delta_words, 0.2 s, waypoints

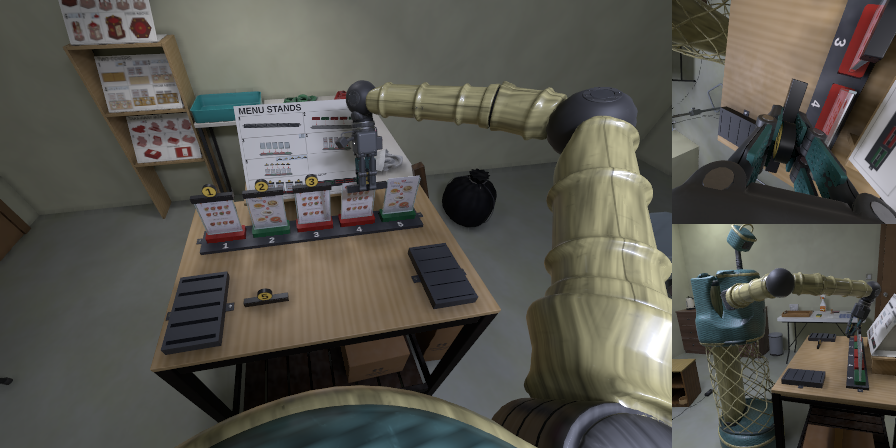R 90 492 684, 9 92 -39, -14 39 91, 15. Base. Head -19 44. Camera 677, 0 69 72, 100 0 0

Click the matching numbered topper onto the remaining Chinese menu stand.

R left 4 up 13 away 34 tipnear 1 close 15 B500500500
